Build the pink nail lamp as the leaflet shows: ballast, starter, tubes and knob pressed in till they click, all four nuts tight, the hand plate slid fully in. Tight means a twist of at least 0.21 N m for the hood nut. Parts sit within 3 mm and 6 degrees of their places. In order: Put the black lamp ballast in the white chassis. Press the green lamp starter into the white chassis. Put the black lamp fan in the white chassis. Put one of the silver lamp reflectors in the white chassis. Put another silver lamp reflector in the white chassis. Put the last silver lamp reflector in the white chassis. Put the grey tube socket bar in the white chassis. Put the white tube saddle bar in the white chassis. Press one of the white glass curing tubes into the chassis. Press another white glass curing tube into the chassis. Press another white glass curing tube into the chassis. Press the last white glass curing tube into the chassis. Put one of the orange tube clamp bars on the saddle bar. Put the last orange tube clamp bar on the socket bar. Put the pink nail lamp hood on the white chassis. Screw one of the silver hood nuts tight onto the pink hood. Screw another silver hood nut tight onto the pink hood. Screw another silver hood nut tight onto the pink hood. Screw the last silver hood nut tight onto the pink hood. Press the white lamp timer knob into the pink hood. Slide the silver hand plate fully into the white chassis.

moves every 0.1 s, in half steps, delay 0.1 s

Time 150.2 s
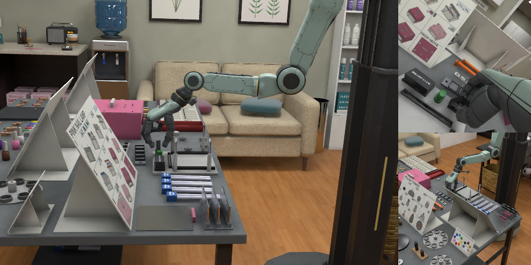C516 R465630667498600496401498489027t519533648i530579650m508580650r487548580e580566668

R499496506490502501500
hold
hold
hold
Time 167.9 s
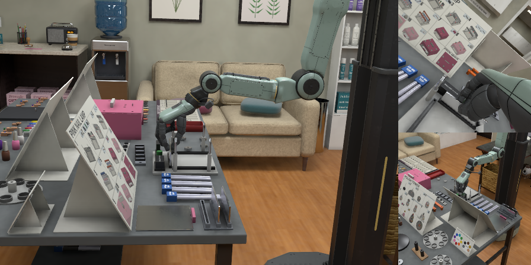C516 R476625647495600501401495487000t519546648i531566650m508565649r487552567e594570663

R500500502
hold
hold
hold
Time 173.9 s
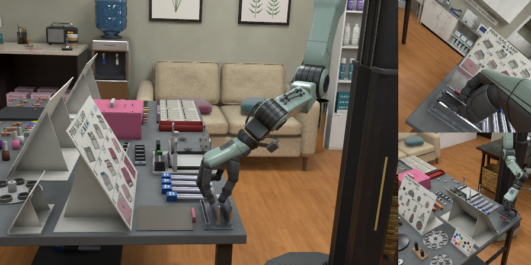C516 R515628546495600499401495489009t520542649i531571650m508570650r487549579e589562628

Rt500505500i500495500m500495500
Ri500495500m500495500
Rt500505500i500495500m500495500
Rt500501499i500499499m500499499
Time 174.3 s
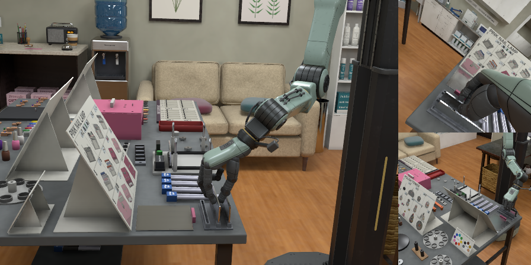C516 R515628546495600499401495489002t520545649i531566650m508566650r487549579e589562628

Rt500505498i499498499m500498498r500500499
Rt501509497i499497499m500497498r500500496
hold
Rt501507498r500500496
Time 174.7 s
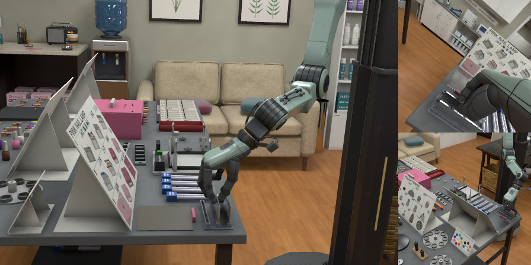C516 R515628546495600499401495489000t520546648i531566650m508566650r487549577e589562628

R500496500m499496498r500500497
R500486500r500500497
R500468500r500501497
R500440500
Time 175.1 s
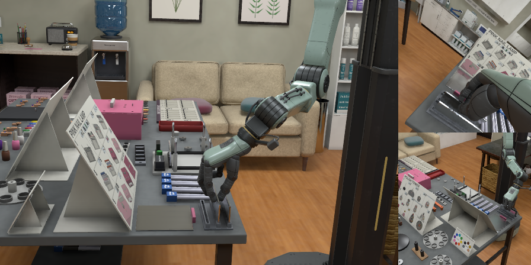C516 R515626546495600499401495490000t520547648i531566650m508566650r487549573e589562628

R500416500t500507498r500501497
R500402500
R500398500i499496498r500501497
R500398504
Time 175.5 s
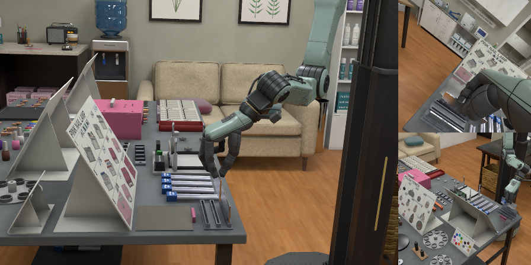C516 R515607546494600499401494490000t520547648i531566650m508566650r487550569e590562629

R497400510502504498500
R493416529502512498500r500501499
R491440551502518498500
R487468575502526498500
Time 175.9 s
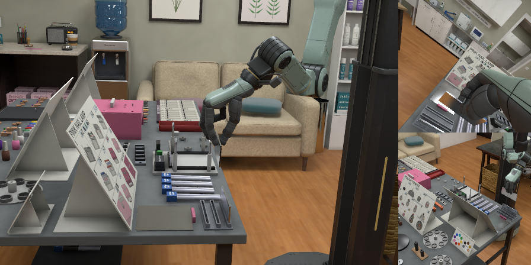C516 R514587550495600499400495495000t519546649i530566650m508566650r487551567e588560626

R485490595504534498500
R484504603504536496500
R482508601504536498500
R482512603504536498500
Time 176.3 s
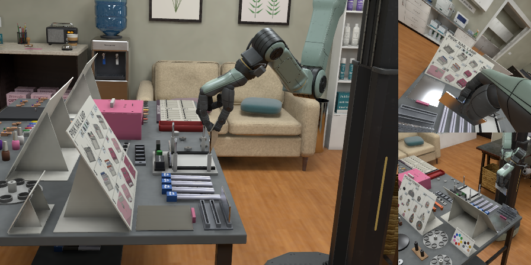C516 R511585571497600502402496520000t519547648i530566650m508566650r487552567e588563632

R484514603504538498500
R484514601504538498500
R482514603504536498500
R482516603504536496500
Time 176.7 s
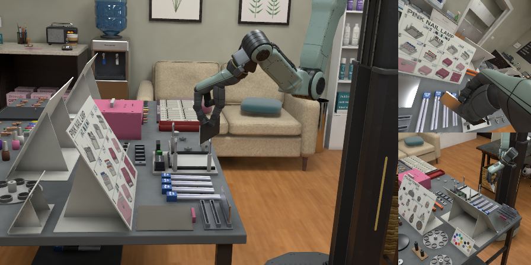C516 R507588594499600504411497546000t519546649i530566650m508566650r487552567e589565640

R484518603504538496500
R484518601504538498500
R484518601504536498500
R484520601506536499500
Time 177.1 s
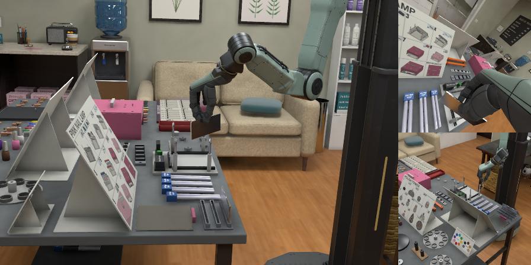C516 R504591616502600505428498569000t519547648i530566650m508566650r487552567e589567646

R484522601506536499500
R482524601504536498500
R482524601504538498500
R484524601504538500500
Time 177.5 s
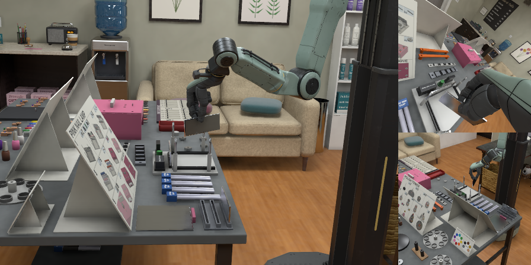C516 R500596639506600506449497586000t519546648i530566650m508566650r487552567e587567651

R484526601504536500500
R484530599504536498500
R483536595504534498500
R486550579504528498500
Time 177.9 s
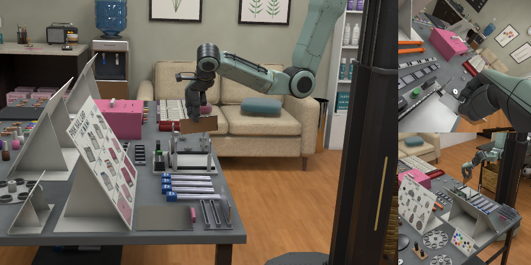C516 R497603661508599506475496597000t519546649i530566650m508566650r487552567e584567655

R490564559504522500500
R495564536504514500500
R498554518502506500500
R499538506
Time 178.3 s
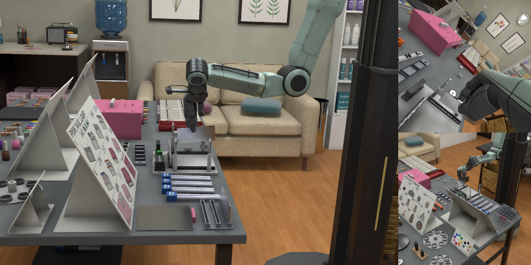C516 R495616672511599506489495599000t519546649i530566650m508566650r487552567e580566658

R500524502
hold
R500502500
hold
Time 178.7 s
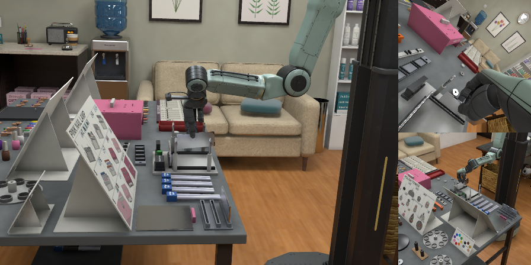C516 R495620672510599507490495599000t519546649i530566650m508566650r487552567e581566658

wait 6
R496504500508500497500
R492508499517498496500
R492510495514498497500
R497512494
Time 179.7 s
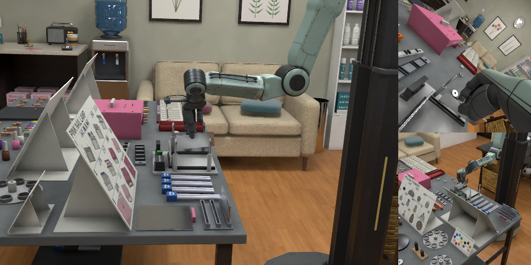C516 R494621673512598513489488599000t519546649i530566650m508566650r487552567e579565657

R494506495502500500500
R492502497
R490502495
R492502495
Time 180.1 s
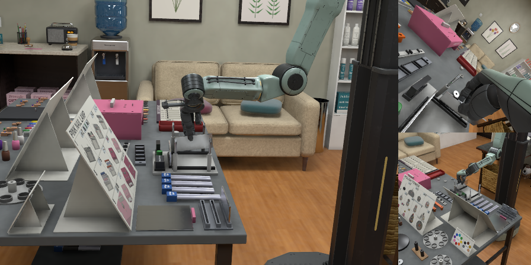C516 R493623672512598516489485598000t519546649i530565650m508566650r487552567e576565656

R492500495498500500500
R492502497496500500500
R492502499494502499500
R494502503492502499500
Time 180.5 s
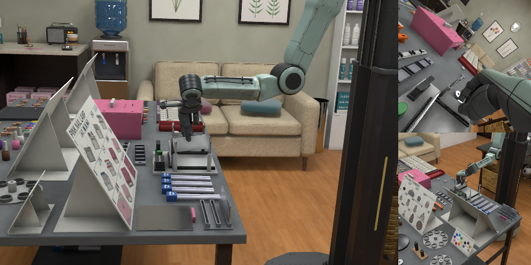C516 R491623671512598515489487598000t519546649i530566650m508566650r487552567e575564655

R493502509488500499500
R493504511488500499500
R495504508492502499500
R496504504498502502500
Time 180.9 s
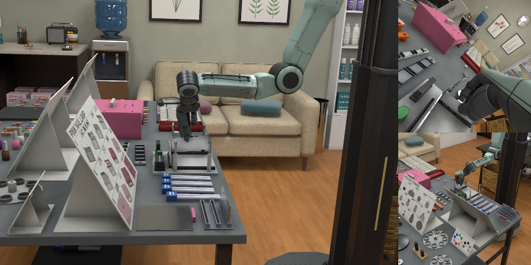C516 R490624672513599507489495599000t519546649i530566650m508566650r487552567e573564657

R498504502499500506500
R502504500499500510500
R506504501499500512500
R508506501499500514500
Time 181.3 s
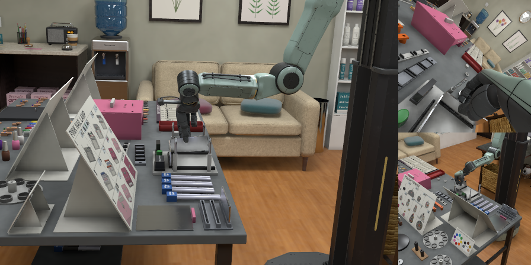C516 R489625672509599505490496599000t519547648i530566650m508566650r487552567e575564657

R510506501499500512500
R508506501499500510500
R506504501
hold
